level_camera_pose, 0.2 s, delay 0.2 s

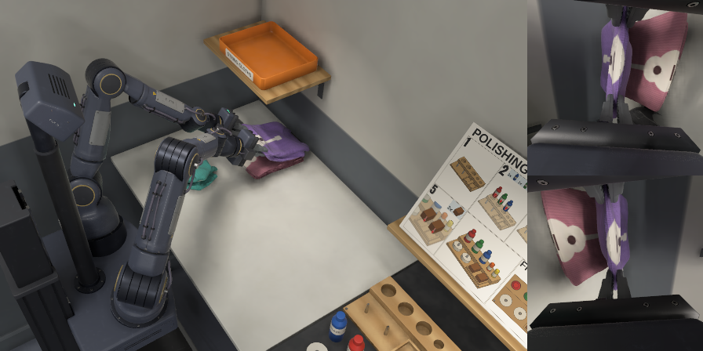R 33 1289 1368, 68 57 46, 47 -82 31, 6. L -34 1290 1471, 69 57 45, -48 82 -32, 7. Base. Camera 1404, 2 72 70, 100 -3 0
R508822592568557546547418531006 L492822618569557545452582468007 B500500500

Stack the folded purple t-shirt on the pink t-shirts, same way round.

R505827590566561544551421534005 L488827616566561543449579466004
